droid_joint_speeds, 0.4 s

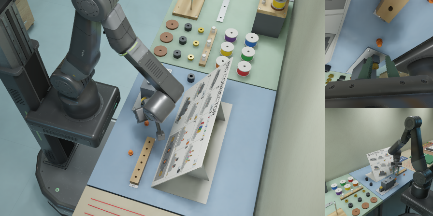R joints 6 29 108 23 67 30, 335 -10 72, -33 39 -86, -76 -65 -1, 30. Torso joints 378. Base. Camera 604 -684 1188, -17 53 -83, 95 30 0

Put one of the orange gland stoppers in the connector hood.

[0.05, 0.19, -0.10, -0.01, 0.10, -0.19, 0.73, 0.000, 0.000, 0.000, 0.000]
